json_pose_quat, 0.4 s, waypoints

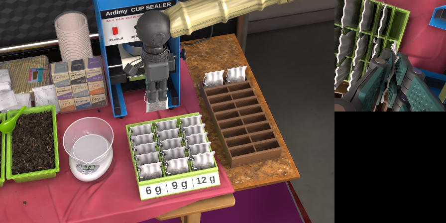R 788 -251 176, 1 0 -100, 65 -76 1, 7. Base. Camera 236 641 1274, 34 -58 -74, -88 -48 -2
{"arm": {"position": [0.788, -0.251, 0.176], "rotation": [0.004, 0.939, 0.345, 0.006], "gripper": 0.007}, "base": [0.000, 0.000, 0.000]}

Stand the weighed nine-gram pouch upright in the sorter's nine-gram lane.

{"arm": {"position": [0.778, -0.263, 0.175], "rotation": [0.002, 0.935, 0.354, 0.004], "gripper": 0.006}}
